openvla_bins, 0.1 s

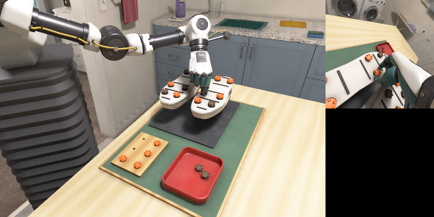R 150 -68 861, 4 83 56, 1 56 -83, 9, tips 16 30 124, 15 64 125, 7 45 63, -10 42 56, -22 42 51. Base. Camera 1445, -4 -83 -56

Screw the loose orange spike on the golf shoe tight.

128 128 128 128 128 129 0 128 126 129 128 131 129 128 128 128 128 128 128 128 128 128 128 128 128
